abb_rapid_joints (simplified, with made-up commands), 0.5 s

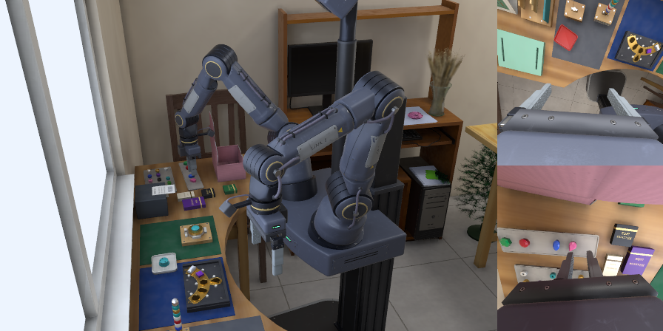R joints 3 34 -55 105 22 40 111, 334 -484 64, 0 0 -100, -9 100 0, 25. L joints -13 3 -28 97 -19 76 -11, 376 372 287, 0 0 -100, 0 -100 0, 110. Torso joints 517. Base. Camera 705 1190 972, -30 -83 -47, -93 36 -3
T_ROB_R: MoveAbsJ [2.6,33.8,-55.0,105.5,22.3,39.6,110.6], v10, fine, tool0;
T_ROB_R: g_MoveTo 24.7;
T_ROB_L: MoveAbsJ [-12.8,3.0,-27.9,96.8,-18.5,75.9,-11.2], v10, fine, tool0;
T_ROB_L: g_MoveTo 110.0;
Set_torso [517.3];
Set_base [0.0,0.0,0.0];

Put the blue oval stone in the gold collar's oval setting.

T_ROB_R: MoveAbsJ [14.5,39.0,-52.0,97.2,28.2,41.4,109.8], v150, fine, tool0;
T_ROB_L: MoveAbsJ [-12.8,3.0,-27.9,96.8,-18.6,75.9,-11.2], v10, fine, tool0;
